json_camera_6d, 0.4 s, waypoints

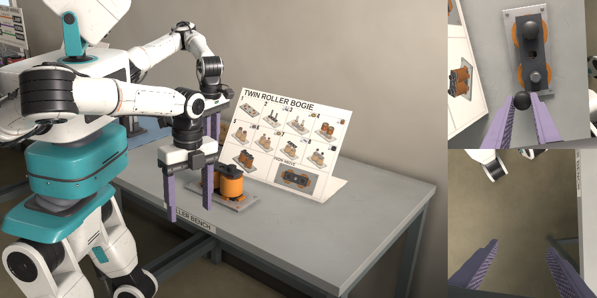R -79 141 1053, -1 92 40, 83 -22 52, 83. L -42 -13 1467, -1 91 42, -65 31 -69, 28. Base. Camera 1519, 1 -92 -40
{"right": {"position": [-0.079, 0.141, 1.053], "rotation": [-0.561, -0.334, 0.757, 0.828, -0.217, 0.517], "gripper": 0.083}, "left": {"position": [-0.042, -0.013, 1.467], "rotation": [0.758, 0.280, -0.589, -0.652, 0.310, -0.692], "gripper": 0.028}, "base": [0.000, 0.000, 0.000]}

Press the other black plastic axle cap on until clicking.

{"right": {"position": [-0.079, 0.140, 1.053], "rotation": [-0.571, -0.332, 0.751, 0.821, -0.222, 0.526], "gripper": 0.083}, "left": {"position": [-0.037, 0.008, 1.430], "rotation": [0.758, 0.263, -0.597, -0.652, 0.294, -0.699], "gripper": 0.000}, "base": [0.000, 0.000, 0.000]}
